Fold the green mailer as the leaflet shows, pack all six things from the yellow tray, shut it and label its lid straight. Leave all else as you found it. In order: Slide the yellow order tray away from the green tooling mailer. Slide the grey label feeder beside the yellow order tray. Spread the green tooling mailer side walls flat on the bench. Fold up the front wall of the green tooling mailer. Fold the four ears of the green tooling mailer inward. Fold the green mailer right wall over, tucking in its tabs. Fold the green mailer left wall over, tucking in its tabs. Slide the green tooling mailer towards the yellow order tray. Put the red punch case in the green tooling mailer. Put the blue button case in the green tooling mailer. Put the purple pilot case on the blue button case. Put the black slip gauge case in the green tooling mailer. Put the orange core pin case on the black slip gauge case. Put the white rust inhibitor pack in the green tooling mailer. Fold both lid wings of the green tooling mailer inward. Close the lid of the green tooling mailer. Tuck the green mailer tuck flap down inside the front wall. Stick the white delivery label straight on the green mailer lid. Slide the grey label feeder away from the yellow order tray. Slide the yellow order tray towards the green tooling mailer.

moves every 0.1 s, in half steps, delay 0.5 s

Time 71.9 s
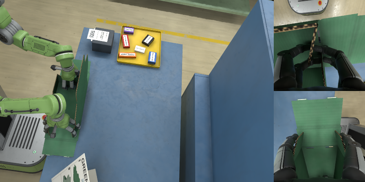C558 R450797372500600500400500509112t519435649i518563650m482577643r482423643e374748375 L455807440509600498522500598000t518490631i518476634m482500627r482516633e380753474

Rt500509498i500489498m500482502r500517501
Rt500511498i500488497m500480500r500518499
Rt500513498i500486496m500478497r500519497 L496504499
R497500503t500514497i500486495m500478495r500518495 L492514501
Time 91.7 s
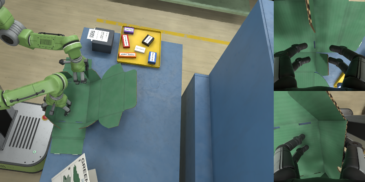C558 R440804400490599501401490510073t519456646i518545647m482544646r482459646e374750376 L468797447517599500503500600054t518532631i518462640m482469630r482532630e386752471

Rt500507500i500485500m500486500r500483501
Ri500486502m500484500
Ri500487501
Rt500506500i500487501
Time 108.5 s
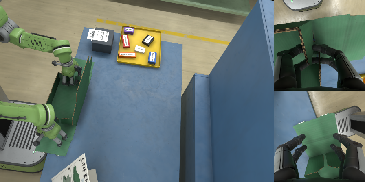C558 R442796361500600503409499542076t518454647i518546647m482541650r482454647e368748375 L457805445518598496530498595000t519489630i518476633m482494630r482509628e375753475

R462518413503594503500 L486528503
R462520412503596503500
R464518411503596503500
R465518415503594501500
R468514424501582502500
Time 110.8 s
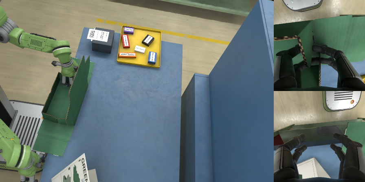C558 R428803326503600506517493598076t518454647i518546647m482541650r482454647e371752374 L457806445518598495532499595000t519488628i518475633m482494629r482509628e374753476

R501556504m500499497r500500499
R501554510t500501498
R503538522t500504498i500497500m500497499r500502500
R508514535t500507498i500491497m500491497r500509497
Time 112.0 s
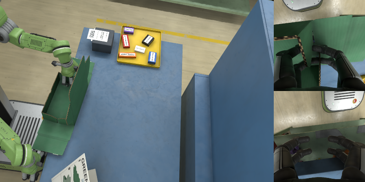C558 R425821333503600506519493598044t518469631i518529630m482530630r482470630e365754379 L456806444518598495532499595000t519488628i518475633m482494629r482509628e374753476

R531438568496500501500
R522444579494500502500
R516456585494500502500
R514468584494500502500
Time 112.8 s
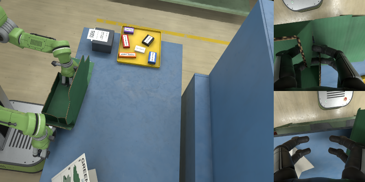C558 R439790352503600502519497598048t518468631i518532631m482532630r482468631e368750375 L456807445518598495532499595000t519488628i518474633m482494629r482509628e374753476

R515496558i500501499
R514506559501500497500
R512518553i500504501
R511530545i500505501
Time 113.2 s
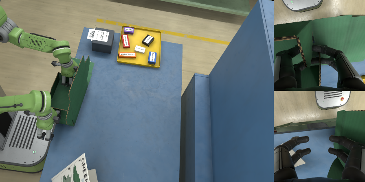C558 R442785368504600498520501598047t518468631i518531631m482532630r482468631e367748375 L456807445518598495532499595000t519488628i518474633m482494629r482509628e374752476

R508542531i500505501
R503550516i500505502
R500556500i500506503
R497560491i500507504
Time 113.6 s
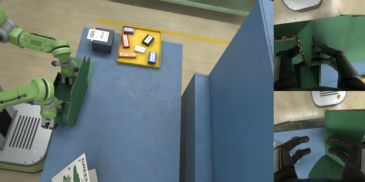C558 R444784380507600498520501598044t518468631i518528629m482532630r482468631e369749375 L456807445518598495532499595000t519488628i518474633m482494629r482509627e374753476

R497550486i500506504
R498536488499500498500i500502502
R497520492i500498500
Ri500496499m500498501
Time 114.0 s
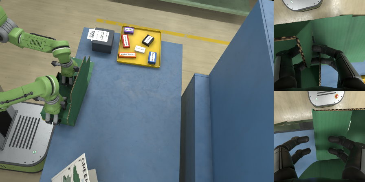C558 R446792387507600498520500598045t518468631i518529628m482532630r482468631e369752375 L456807445518598495532499595000t519488628i518474633m482494629r482509628e374753476

hold
Ri500496499m500497501
Ri500496498m500497500
hold
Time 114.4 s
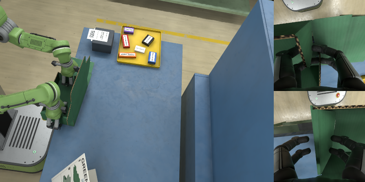C558 R445802385507600499520500598052t518468631i518536632m482533630r482468631e367754374 L456807445518598495532499595000t519488628i518474633m482494629r482509628e374753476

hold
Ri500497499
Ri500498499m500499500r500501500
Rt500504500i500499500m500501500r500505500
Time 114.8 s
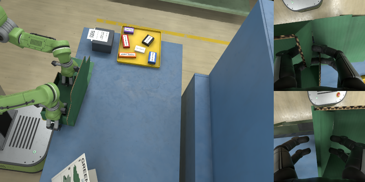C558 R445802385507600499520500598050t518468631i518534632m482533631r482468631e366754374 L456807445518598495532499595000t519488628i518474633m482494629r482509628e374753476

R500502500
R498506501r500505500
R499506503t500506500i500499500r500505500
R499506503500498500500t500505500r500505500
R499506503r500505500
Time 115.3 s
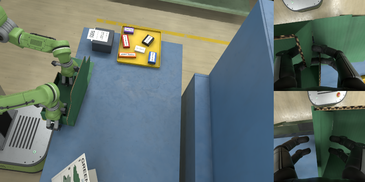C558 R445802385507600498520500598048t518468631i518532630m482532631r482468631e366754374 L456807445518598495532499595000t519488628i518474633m482494629r482509628e374753476

Rr500505500
Rt500501500i500499500r500505500
Rr500505500
Rt500501500r500505500
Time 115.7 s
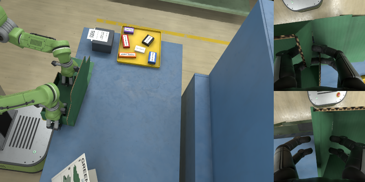C558 R445803385507600499520500598043t518473631i518533630m482533631r482474631e366754374 L456807445518598495532499595000t519488628i518474633m482494629r482509628e374753476

Rt500501500r500505500
Rt500501500r500505500
Rt500497500r500505500
Rt500500499i500494499m500494498r500505497
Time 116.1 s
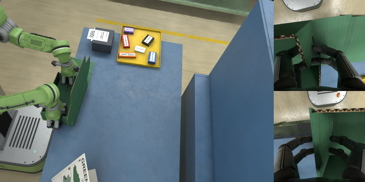C558 R445804386507600499519500598040t518477631i518533630m482533631r482480631e366754374 L456807445518598495532499595000t519488628i518474633m482494629r482509628e374753476

Rt500508495i500482493m500482493r500515490
Rt500516491i500471486m500472486r500524481
R501500502t500517490i500471483m500471484r500528478
Rt500510495i500482491m500482491r500525480
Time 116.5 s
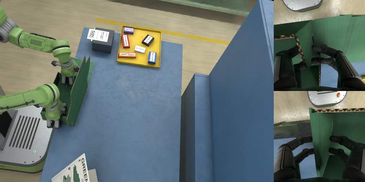C558 R445804386507600499519500598039t518478631i518533630m482533631r482486631e366754374 L456807445518598495532499595000t519488628i518474633m482494629r482509628e374753476

Rt500510498i500484495m500484494r500529480
Rt500510497i500484494m500484493
R504498507500498500500t500510495i500484492m500484491r500529477
R511500507500494500500t500510493i500483489m500483488r500529474
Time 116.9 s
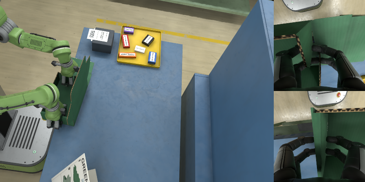C558 R445804385507600498520500598017t518485626i518518625m482518625r482490628e365754374 L456807445518598495532499595000t519488628i518474633m482494629r482509628e374753476

R518500504500490500500 L493520504503500501500
R524500502500488500500
R522504503500490500500
R514512504
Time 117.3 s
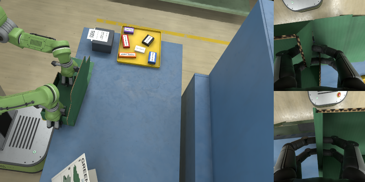C558 R445804385507600498520500598006t518490626i518512625m482512625r482491630e365754374 L456807444518598495532499595000t519488628i518474633m482494629r482509628e374753476

R506516504502496499500
R503522503i500484491m500483490r500529476
R503524503t501510494
L495522504
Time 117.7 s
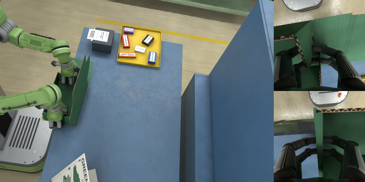C558 R447804384507600498515501599006t517490626i518512625m482513626r482491630e368754374 L456807445518598496532499595000t519488628i518474633m482494629r482510628e374753476

hold
hold
R503514503t500509495i500485492m500485491r500527479
R503508503t500504498i500492498m500492497r500514493
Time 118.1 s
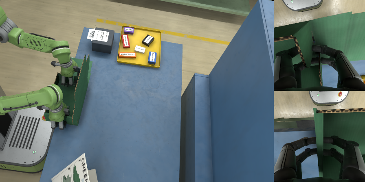C558 R449804384508600499513500599006t518490625i518513624m482513625r482491630e369754375 L456807444518598496531498595000t519487628i518474633m482494629r482510628e374753476

R503498503t500499500i500499500m500499500r500501500
R503490503i500501500m500501500r500499500
R503488503t500498500m500502500 L495520504
R503488503t500498500i500502500m500502500r500498500
Rt500496500i500503499m500503499r500497499
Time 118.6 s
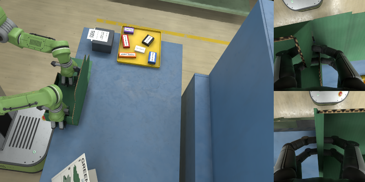C558 R449804384508600499512500599006t519491626i518513624m482513625r482492630e369754375 L456807444518598496531499595000t519487628i518474633m482494629r482510628e374753476

Rt500487503i500513503m500512502r500485499
Rt500480503i500522509m500522508r500477498
R502500499497496499500t500484504i500525511m500519509r500481500
R508492499494478489500t500492502i500521509m500510506r500491500
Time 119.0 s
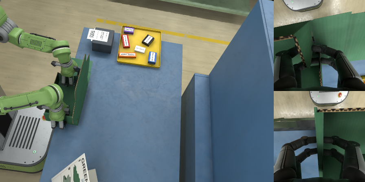C558 R449803385507600499512500599009t519489626i518514625m482514626r482490631e370754375 L456807445518598495531499595000t519487627i518474633m482494629r482510628e374753476

R515482501489456480500i500513505m500501502r500499501
R516478499483442470500t500500501i500499501
R514476497477434463500t500501500i500494500m500497498
R509476495471434459500i500491499m500497496
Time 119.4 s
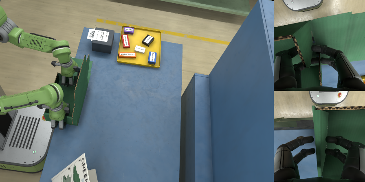C558 R449802385507600499512500599035t519476629i518527629m482526629r482477630e370754375 L456807445518598495531499595000t519487628i518474633m482494629r482510628e374753476

R505476496468436456500t500500499i500491498
R502480499471446465500i500490498m500499498
R501486504475458477500i500491498
R503498503481472487500i500491498
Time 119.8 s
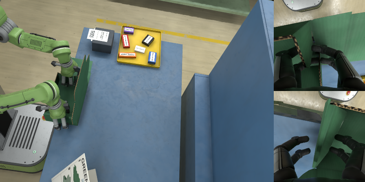C558 R452799385521598496485507599063t519468631i518547638m482535635r482468630e365754374 L456807445518598495531499595000t519487627i518474633m482494629r482510628e374753476

R503508503488480496500i500491498
R503516501493488498500i500491499
R502524499496492499500i500492499
R502530499494492502500
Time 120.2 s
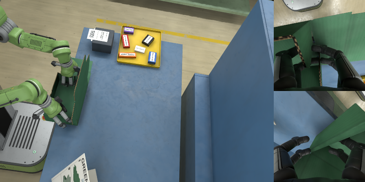C558 R454794384550586493449535579056t519468631i518541637m482532631r482468631e350752369 L456807445518598495531499595000t519487627i518474633m482494629r482510628e374753476

R500538500495492504500
R500540500495492504500i500496500
Rr500506504
R501528496501502508500i500497501r500508506
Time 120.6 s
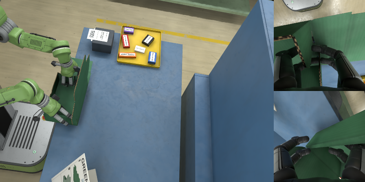C558 R455794386556583493440546566052t519468631i518536635m482532631r482468630e347751368 L456807445518598495531499595000t519487627i518474633m482494629r482510628e374753476

R502516493507510508500i500498501r500511506
R501500489516522509500i500499501r500511506
R498488488523534513500i500499501r500511505
R499498490530548528500r500510503
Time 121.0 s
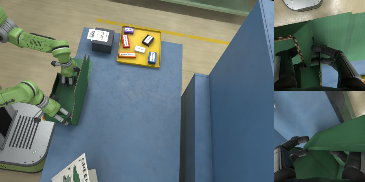C558 R455796386558581493439549562049t519468631i518533634m482532631r482462627e346751367 L456807445518598496531499595000t519487628i518474633m482494629r482510628e374753476

R499514496535560541500
R495526504535570547500i500499499r500504500
R492528507531574549500r500501499
R486528503525572542500r500496498
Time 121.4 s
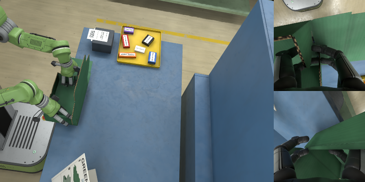C558 R455795385557582493443546569050t519468631i518534636m482532631r482465631e346751367 L456807445518598495531499595000t519487627i518474633m482494629r482510628e374753476

R483526499518562534500i500501500r500494498
R487516500509538520500r500495498
Ri500501500
hold
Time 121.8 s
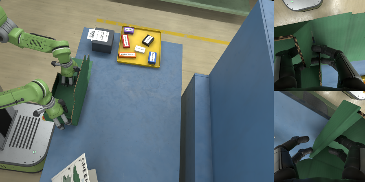C558 R453797384533594495471516594049t519468631i518534636m482532631r482474634e359753372 L456807445518598496531499595000t519487627i518474633m482494629r482510628e374753476

Ri500501500
hold
hold
hold
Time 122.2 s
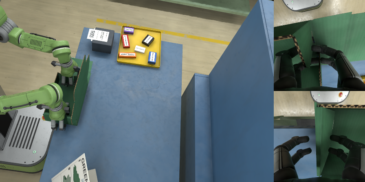C558 R449802385508600499511500599050t519468631i518535636m482532631r482470631e370754375 L456807445518598495531499595000t519487627i518474633m482494629r482510628e374753476

R501504497
hold
R500502500
hold
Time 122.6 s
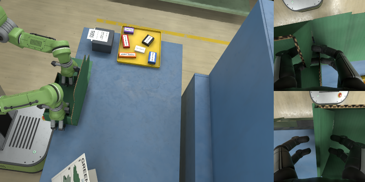C558 R449802385507600499512500599051t519468631i518536636m482532631r482469631e370754375 L456807445518598495531499595000t519487627i518474633m482494629r482510628e374753476

hold
hold
R509490501494478489500
R517480501489454479500
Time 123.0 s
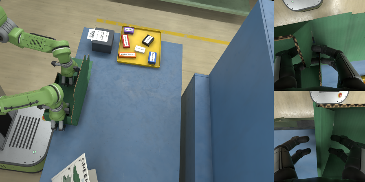C558 R449803385507600499511500599052t519468631i518536636m482532631r482469631e370754375 L456807445518598495531499595000t519487627i518474633m482494629r482510628e374753476

R518476498483438468500
R516476497477434463500i500499500
R509474497471434459500
R505474496470438455500i500497500
R501482497473450465500
R501488502477464476500i500496499
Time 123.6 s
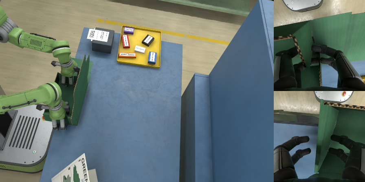C558 R451800385515599497495504600052t519468631i518537636m482532631r482469631e367754374 L456807445518598495531499595000t519487627i518474633m482494629r482510628e374753476

R503496501485476486500i500495499
R503508501490484495500i500494499
R502516499494490500500i500493499
R502524499496494501500i500494499
